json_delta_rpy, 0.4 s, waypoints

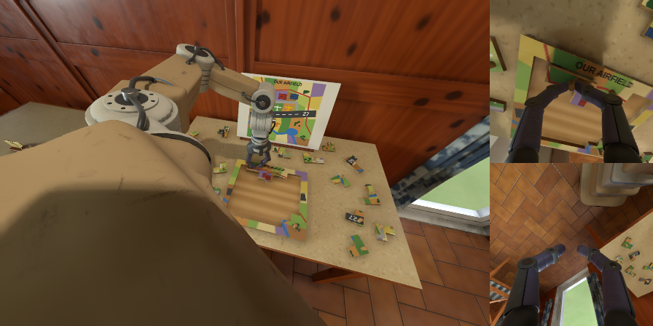R 320 -342 318, 0 0 -100, 0 100 0, 18, tips 0 -17 146, 0 17 147. L 324 415 51, 0 0 -100, 93 -36 0, 7, tips 0 12 145, 0 -11 146. Base. Head 59 51. Camera 58 66 613, 32 54 -78, 86 -51 0

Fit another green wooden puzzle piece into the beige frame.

{"right": {"position": {"x": -0.1, "y": -0.1, "z": -0.1}, "thumb": {"thumb_x": 0.0, "thumb_y": -0.2, "thumb_z": 0.1}, "index": {"index_x": 0.0, "index_y": -0.1, "index_z": -0.1}}, "left": {"position": {"x": 0.3, "y": 1.0, "z": -12.1}, "rotation": {"roll": -0.8, "pitch": -0.2, "yaw": 1.2}, "grip": 0.00, "thumb": {"thumb_x": 0.0, "thumb_y": -9.2, "thumb_z": -3.7}, "index": {"index_x": 0.0, "index_y": 13.8, "index_z": -6.2}}}
